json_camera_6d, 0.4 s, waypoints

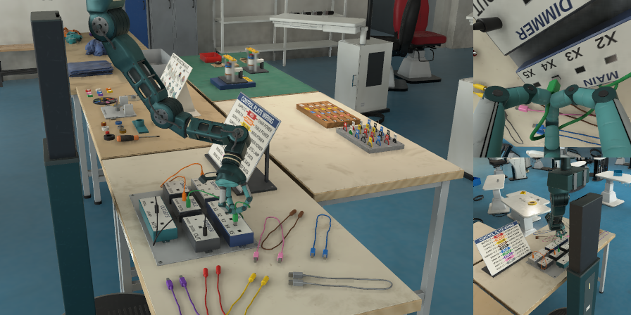R -4 177 1797, 14 98 15, 64 -20 74, 1, tips 0 -10 138, 6 3 134, -8 5 139. Base. Camera 1744, 0 -93 -37
{"arm": {"position": [-0.004, 0.177, 1.797], "rotation": [-0.758, 0.004, 0.652, 0.638, -0.203, 0.743], "gripper": 0.001, "thumb": [0.000, -0.010, 0.138], "index": [0.006, 0.003, 0.134], "middle": [-0.008, 0.005, 0.139]}, "base": [0.000, 0.000, 0.000]}

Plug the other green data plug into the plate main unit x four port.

{"arm": {"position": [-0.003, 0.184, 1.800], "rotation": [-0.758, 0.004, 0.653, 0.638, -0.203, 0.742], "gripper": 0.000, "thumb": [0.000, 0.000, 0.130], "index": [-0.002, -0.002, 0.128], "middle": [0.008, -0.004, 0.125]}, "base": [0.000, 0.000, 0.000]}
